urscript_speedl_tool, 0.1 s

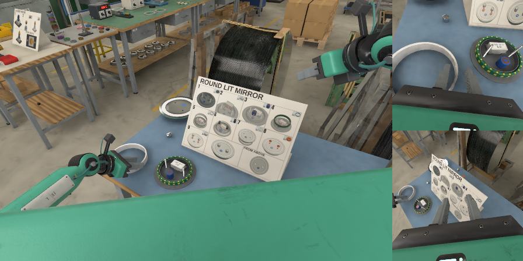R 278 263 538, -29 62 73, 93 0 37, 36. L -240 647 602, 56 59 59, 72 0 -69, 32. Base. Camera 686, -1 63 77, 100 2 0

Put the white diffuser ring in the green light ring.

speedl(in_tool([0.000, 0.000, 0.000, 0.00, 0.00, 0.00]), a=5) # right
rq_move(172) # right
speedl(in_tool([-0.013, -0.001, 0.025, 0.00, 0.00, 0.00]), a=5) # left
rq_move(180) # left
set_base([0.000, 0.000, 0.00])
